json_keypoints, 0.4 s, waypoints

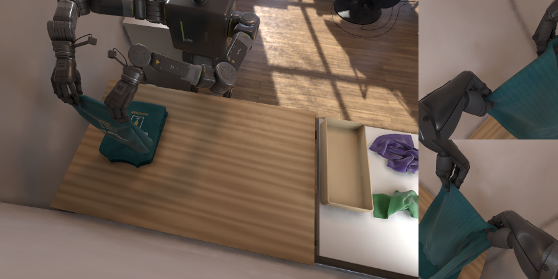R 560 -299 404, 35 13 -93, 88 31 37, 2, tips 21 62 115, 23 81 129, 3 77 126, -12 76 122, -27 78 109. L 600 -114 413, 37 -8 -93, -90 22 -38, 4, tips 14 -31 125, 21 -51 126, 3 -50 126, -13 -48 122, -28 -48 109. Base. Camera 870 305 1070, -38 -12 -92, -28 96 -1
{"right": {"points": [517.9, -314.2, 515.1, 550.2, -302.1, 399.7, 569.1, -295.5, 407.7], "thumb": [21.4, 62.3, 115.4], "index": [22.8, 80.6, 128.7], "middle": [3.5, 77.0, 126.5], "ring": [-12.4, 75.7, 121.6], "little": [-27.2, 77.6, 109.2]}, "left": {"points": [556.3, -104.6, 524.0, 589.5, -111.8, 408.2, 611.0, -116.9, 417.2], "thumb": [13.7, -31.3, 124.9], "index": [21.2, -50.7, 125.8], "middle": [2.5, -49.6, 126.3], "ring": [-12.8, -48.2, 122.3], "little": [-27.7, -48.5, 109.3]}, "base": [0.0, 0.0, 0.000]}

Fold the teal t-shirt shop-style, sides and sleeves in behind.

{"right": {"points": [527.8, -318.7, 510.4, 560.1, -306.1, 395.1, 577.7, -300.1, 402.4], "thumb": [20.1, 75.4, 106.0], "index": [22.1, 65.2, 127.8], "middle": [3.7, 73.4, 125.6], "ring": [-13.0, 75.3, 121.5], "little": [-27.1, 77.7, 109.1]}, "left": {"points": [566.6, -107.0, 519.7, 600.6, -114.3, 404.4, 618.7, -118.6, 411.8], "thumb": [19.7, -71.8, 105.7], "index": [18.4, -27.8, 114.6], "middle": [5.3, -36.7, 119.2], "ring": [-12.4, -47.4, 121.3], "little": [-27.7, -48.4, 109.3]}, "base": [45.2, -17.4, 0.044]}
